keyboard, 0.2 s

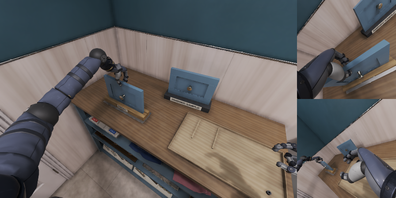R 409 407 174, -90 19 40, 38 -12 92, 36, tips 15 21 124, 23 72 126, 6 72 125, -10 40 66, -22 39 60. L -153 452 621, -2 100 0, -56 -1 -83, 14, tips 16 -32 124, 24 -60 125, 7 -60 126, -10 -43 56, -22 -42 51. Base. Head 16 43. Camera 667, 0 68 73, 100 0 0

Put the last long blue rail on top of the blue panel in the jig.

R> x1 L> r2 x14 thumb -3 18 6 index 1 -9 3 middle 1 -8 3
